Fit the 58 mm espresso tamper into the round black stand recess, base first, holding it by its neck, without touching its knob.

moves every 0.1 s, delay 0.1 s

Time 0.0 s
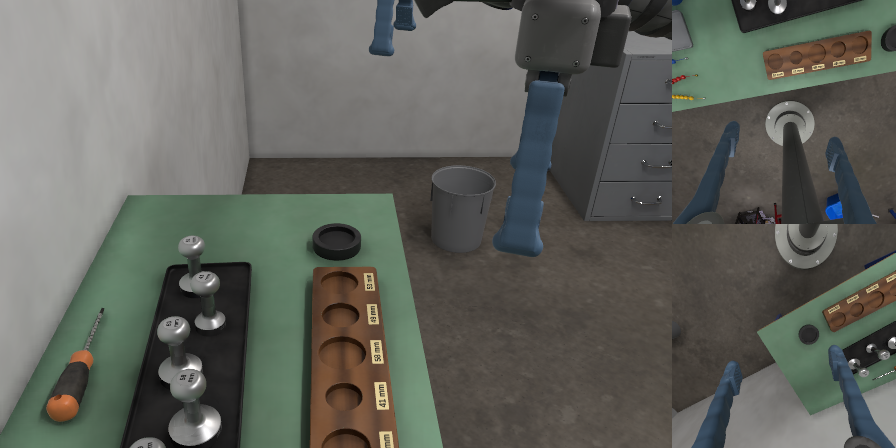C532 R522565486500600500468500405124e541521408 L539565367500600500533500594124e555507285

hold
Re499504501
Re498510502
Re496515504
R499500502502503500500
R499501506506507500500
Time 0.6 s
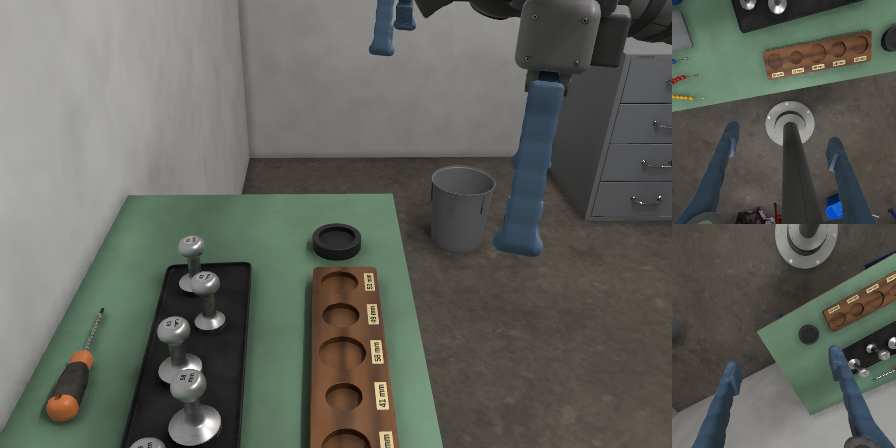C532 R522564486500600501467501406124e540525408 L539565367500600500533500594124e555507285

R498501509510512501500
R497502512513515502500
R495501513516517502500
R493500512517518503500
R491500510519517504500
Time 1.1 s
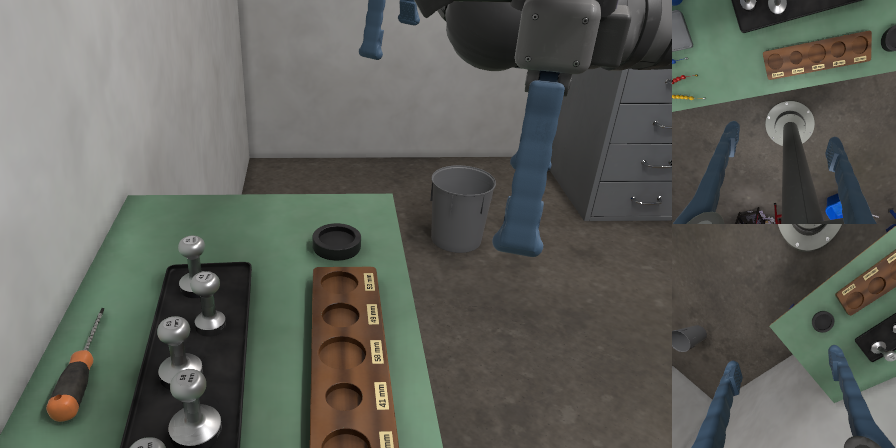C532 R520565491500598521446518418124e539540407 L539565367500600500533500594124e555507285

R489499508520515505500
R486499504521513506500
R484498500522511506500
R481499495523508507500
R478500490524505507500e519566505
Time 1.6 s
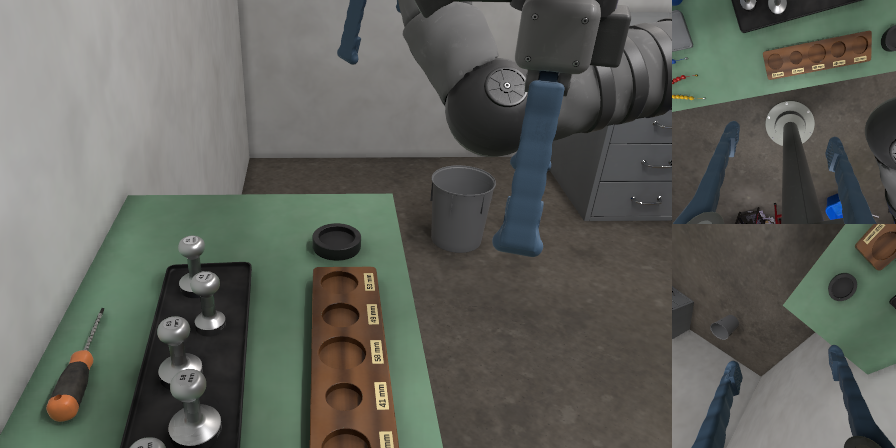C532 R515564492499588548432534435124e542564406 L539565367500600500533500594124e555507285

R476503484524502507500
R474505479524499507500
R473508473524496506500
R473511468524493505500
R474515463523490504500
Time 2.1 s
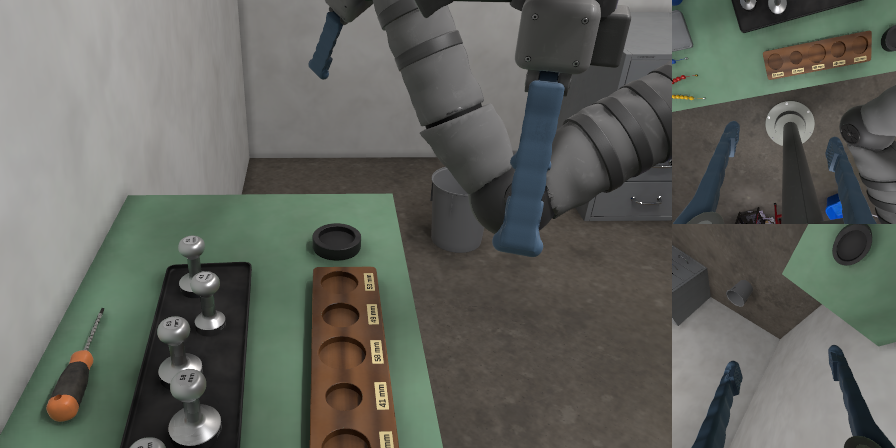C532 R505566483491566575429548449124e554590410 L539565367500600500533500594124e555507285

R476517460522487503500
R479520458521486502500
R481522456520484501500
R484524455519484500500
R487525455519483500500
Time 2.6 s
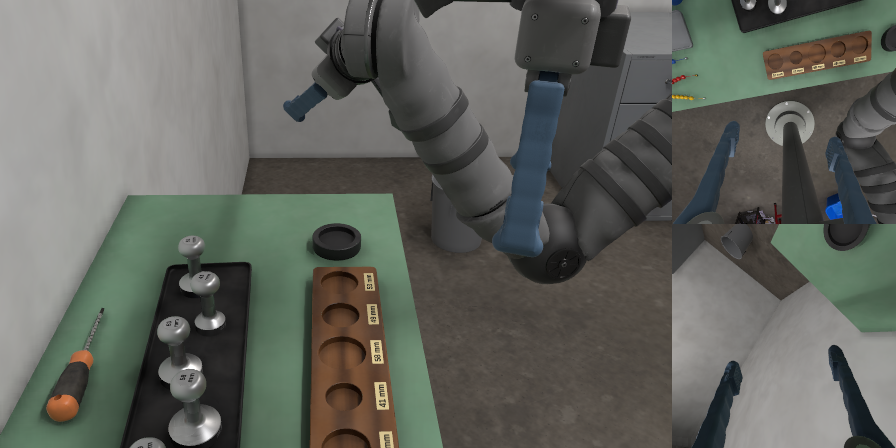C532 R496574464471538588438562453124e569609417 L539565367500600500533500594124e555507285

R491526456519482499500
R494527456518482498460
R497526458518481498460
R499525460518481498460
R501524462518481497460
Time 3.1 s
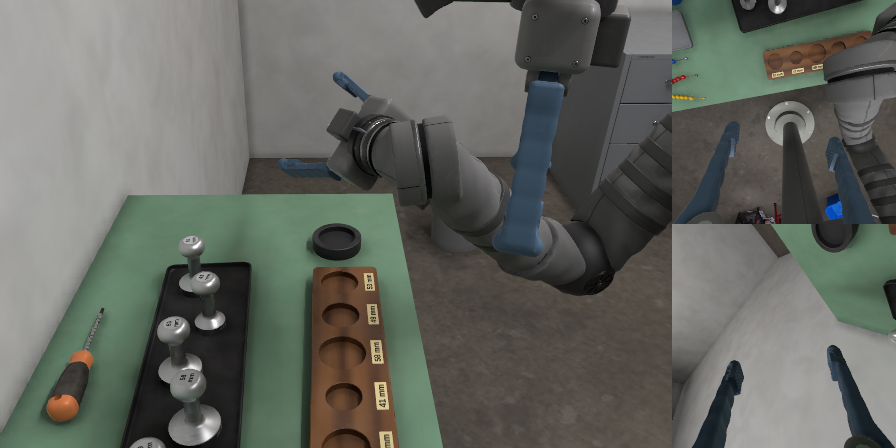C532 R494584448451517585450574456098e584620428 L539565367500600500533500594124e555507285

R502523464518482496462
R503521466518482496500
R503519469518482496500
R502517471518482496500
R501515472518482496500
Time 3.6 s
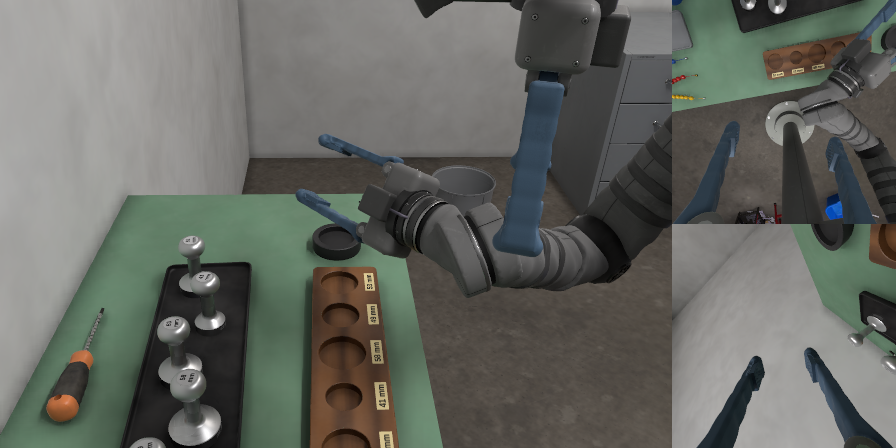C532 R495592434431500572464587466060e595624441 L539565367500600500533500594124e555507285

R500513473518482496500
R499512474519482496500
R498511475519482496500
R497510476519482496500
R495510476519483495500
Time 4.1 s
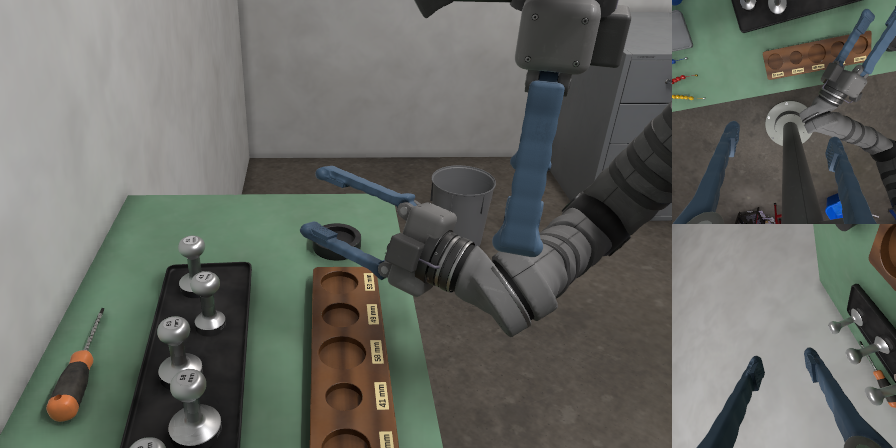C532 R494597423415487551476595483060e598622456 L539565367500600500533500594124e555507285

R493510476519483495500
R491510475519483495500
R491511476519483495500
R490512475520483495500
R489513475520484494500
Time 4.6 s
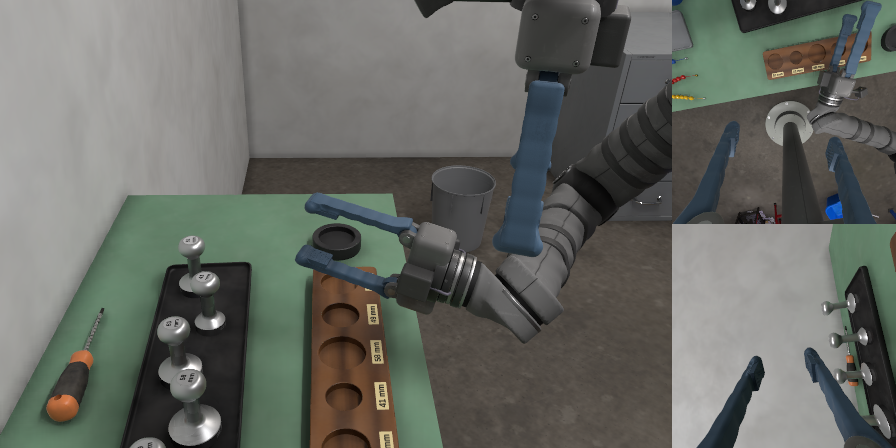C532 R491602413405483526484599505060e597616467 L539565367500600500533500594124e555507285

R488514475520484494500
R488516475520485493500
R488517475520485494500
R489518475521485494500
R489519475521485494500
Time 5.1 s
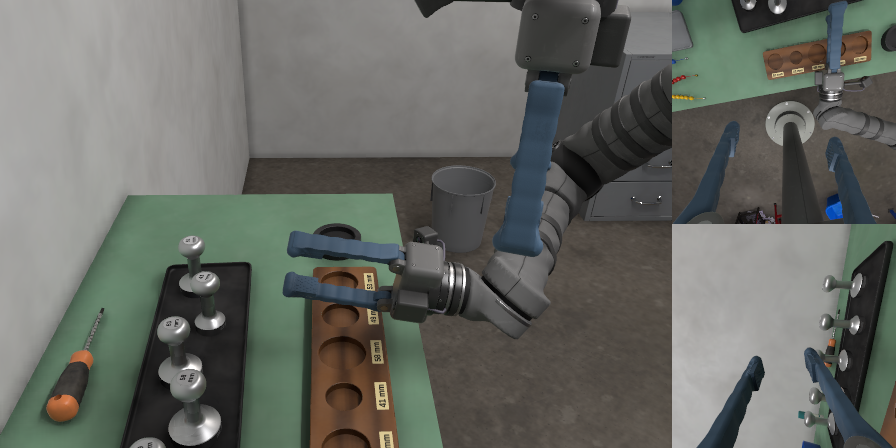C532 R486608403401487501488594531060e592609474 L539565367500600500533500594124e555507285

R489520475522486494500
R489521475522487494500
R490520476522487494500e482483507
R491520477523488495500e481483505
R491519478523489496500
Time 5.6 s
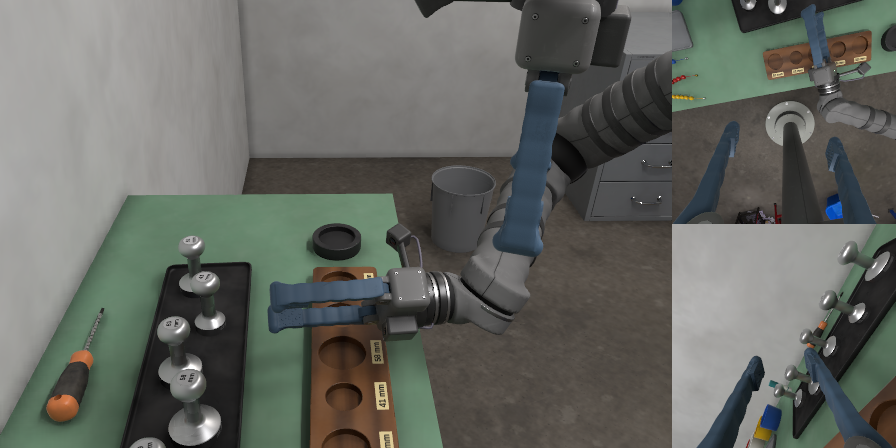C532 R482617392402499479486580559060e586603477 L539565367500600500533500594124e555507285

R491519479524490497500
R491518481524491497500
R492516482525492498500
R493515484525493499500
R493514485525494500500
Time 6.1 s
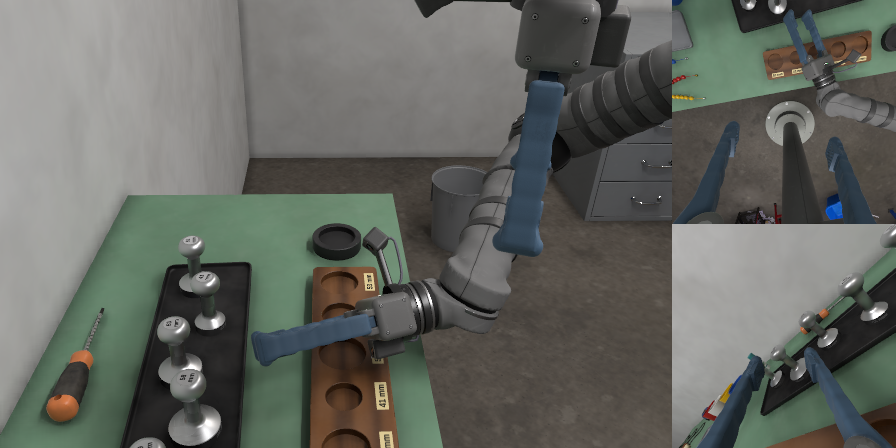C532 R478623385405509470481558579060e579599476 L539565367500600500533500594124e555507285

R493513487525495501500
R493512488526496501500e480488492
R494510490526496501500e480487492
R494510492526497501500e481487492
R494510494526497501500e482488492
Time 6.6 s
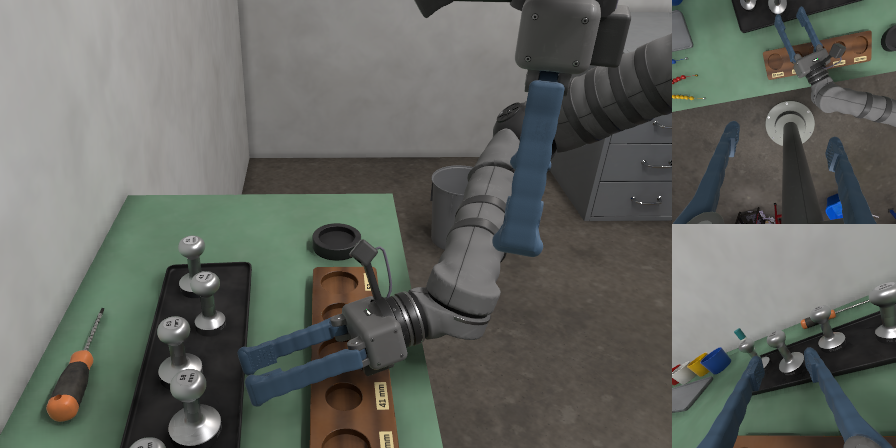C532 R475629380407519470474522594060e571595473 L539565367500600500533500594124e555507285

R495509495523497502500e484489492
R496506496520497502500e487491493
R497504497514498501500
hold
hold
